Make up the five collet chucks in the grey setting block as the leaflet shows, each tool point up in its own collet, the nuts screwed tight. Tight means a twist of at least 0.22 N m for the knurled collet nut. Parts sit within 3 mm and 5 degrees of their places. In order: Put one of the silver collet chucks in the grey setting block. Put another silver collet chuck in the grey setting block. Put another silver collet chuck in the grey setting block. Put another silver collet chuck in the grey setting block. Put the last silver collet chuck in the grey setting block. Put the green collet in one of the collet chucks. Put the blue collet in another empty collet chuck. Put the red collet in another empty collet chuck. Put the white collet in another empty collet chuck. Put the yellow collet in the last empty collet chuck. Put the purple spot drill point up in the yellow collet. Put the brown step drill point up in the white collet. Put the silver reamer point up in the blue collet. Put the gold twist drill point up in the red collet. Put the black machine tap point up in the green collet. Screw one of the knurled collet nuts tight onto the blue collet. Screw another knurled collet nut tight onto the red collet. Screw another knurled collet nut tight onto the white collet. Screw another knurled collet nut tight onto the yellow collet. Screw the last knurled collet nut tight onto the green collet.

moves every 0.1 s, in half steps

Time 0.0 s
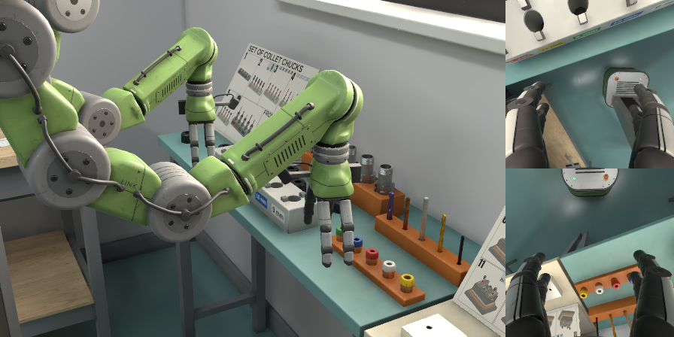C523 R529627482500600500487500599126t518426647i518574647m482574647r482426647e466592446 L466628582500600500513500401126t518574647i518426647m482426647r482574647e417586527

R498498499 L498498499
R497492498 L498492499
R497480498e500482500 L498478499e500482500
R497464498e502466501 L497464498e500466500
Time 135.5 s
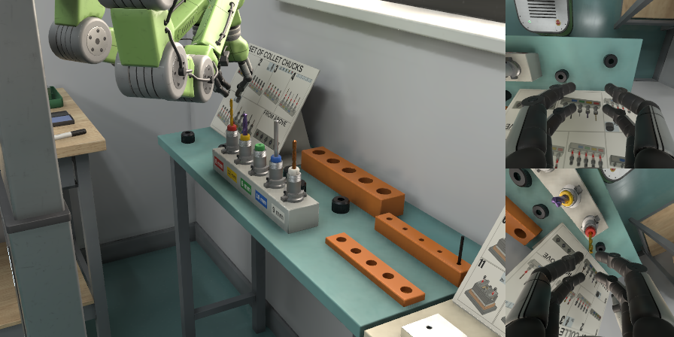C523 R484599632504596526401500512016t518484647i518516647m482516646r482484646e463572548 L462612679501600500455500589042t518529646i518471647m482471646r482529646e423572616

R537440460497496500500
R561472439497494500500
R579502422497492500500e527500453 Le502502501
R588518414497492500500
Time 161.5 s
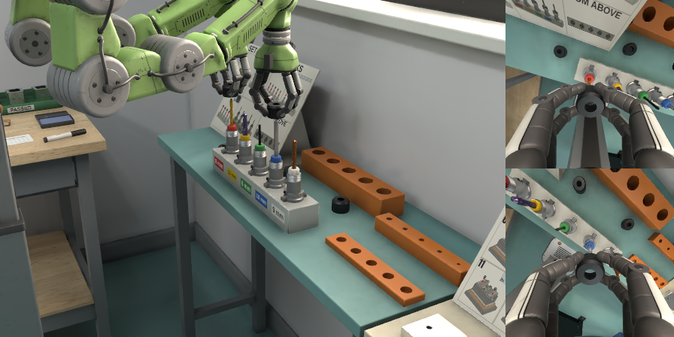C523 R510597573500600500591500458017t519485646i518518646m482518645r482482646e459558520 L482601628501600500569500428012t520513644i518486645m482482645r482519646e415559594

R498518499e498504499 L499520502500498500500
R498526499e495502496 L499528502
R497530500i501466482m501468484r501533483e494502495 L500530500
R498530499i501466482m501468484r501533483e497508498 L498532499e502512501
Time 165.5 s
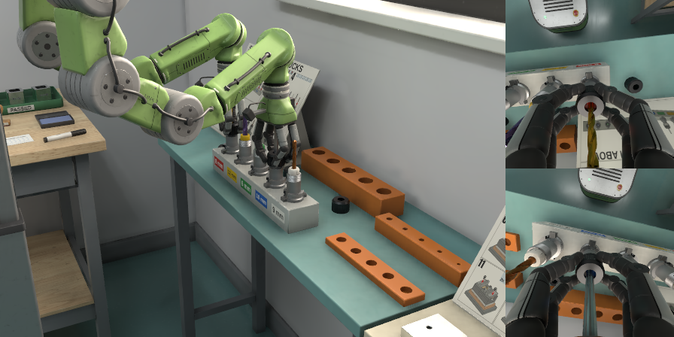C523 R510627573501600500435500576017t518484646i518517646m482518645r482482646e458583519 L482627628501600501467500594011t520513644i518486645m482482645r482519645e414583593

R497502498500618500500i502467482m502468483r502533483 L494500501500616503500
R497502498502618501500i502467482m502468483r502533483 L496500502500616500500
R497502498502618501500i502467482m502468483r502533483 L496500502500618500500
R497502498500618500500i502467482m502468483r502533483 L496500502502616501500
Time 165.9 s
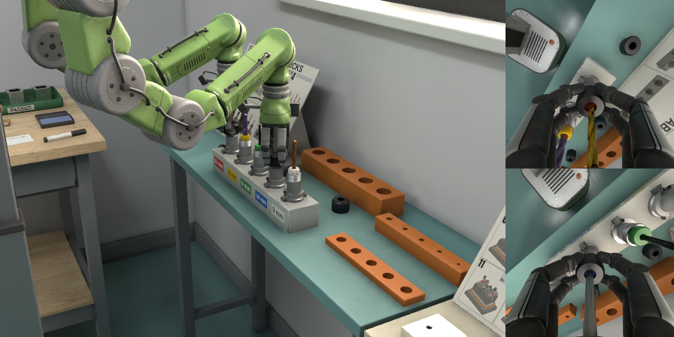C523 R510627573501600500526499597017t518484646i518517646m482518646r482482646e458586519 L482627628501600500559500581011t520513644i518486645m482482645r482519645e415586594

R497502498500620500500i502467482m502468483r502533483 L497500500502616501500
R497502498502620501500i502467482m502468483r502533483 L499500502502616501500
R497502498502618501500i502467482m502468483r502533483 L499500502502616501500
R498502499500610500500i502467482m502468483r502533483 L499500502502608501500
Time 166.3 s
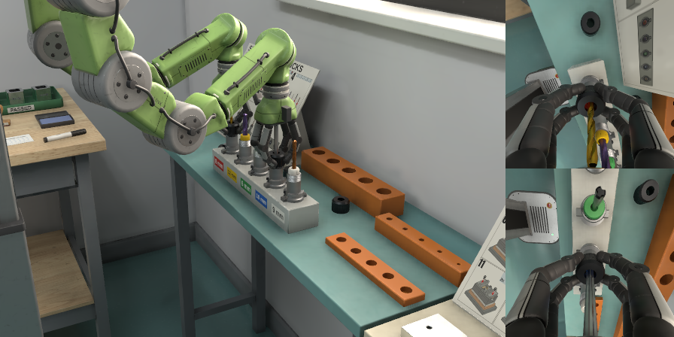C523 R510627574501600500585499552017t518484646i518517646m482518646r482482646e459588520 L482627629500600500598500518011t520513644i518486645m482482645r482519645e416588595

R498502499500570500500i502467482m502468483r502533483 L499500502500570500500
Rt499522489i502467482m502468483r502533483 L497500500500526500500
R497502498500506500500i502467482m502468483r502533483
Ri502467482m502468483r502533483
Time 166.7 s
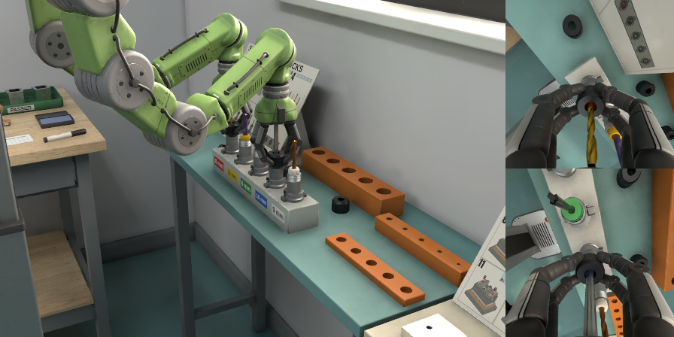C523 R510627574501600500597499523017t518484646i518517646m482518646r482482646e459589520 L482627629500600500599500487011t520513644i518486645m482482645r482519645e417589595

Ri502467482m502468483r502533483
Ri502467482m502468483r502533483
Rt500517493i502474488m502475489r502525489 Lm500531485r500467484
Rt500506498i501491497m501491497r501509497 Lt499488494i500522489m500522490r500476489
Rt500499500i500501500m500501500r500499500 Lt499502500i500503498m500506498r500493498
Rm500501500r500499500 Lt499511502i500490501m500493501r500505501
Rt499498500i500501500m500501500r500499500 Lt499512502i500487502m500491502r500507501
Rt500498500i500501500m500501500r500498500 Lt499512502i500487502m500491502r500506501
